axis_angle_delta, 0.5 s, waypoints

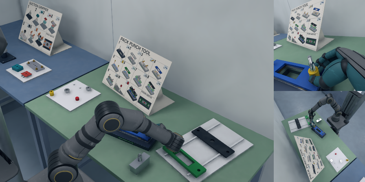R 490 -36 63, -21 79 -58, 97 26 0, 17, tips 14 23 104, 21 53 105, 6 52 105. Base. Camera -319 -734 1013, 60 57 -56, 69 -73 -1

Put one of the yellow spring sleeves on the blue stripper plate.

position: 0.5 -1.8 2.3; gripper: 2.7; thumb: 0.0 -0.5 0.0; index: 0.0 0.6 0.0; middle: 0.0 0.6 0.0
base: 0.0 0.0 0.0
